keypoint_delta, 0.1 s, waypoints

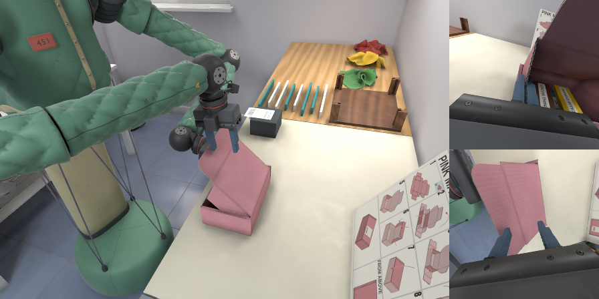R -29 466 625, 13 99 -4, 92 -13 -37, 55. L 9 605 745, 92 18 -34, -34 -2 -94, 2. Base. Camera 699, -4 61 79, 100 6 0

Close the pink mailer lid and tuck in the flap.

R490513504507501505504499500 L501500500500501503497501495 B500500501
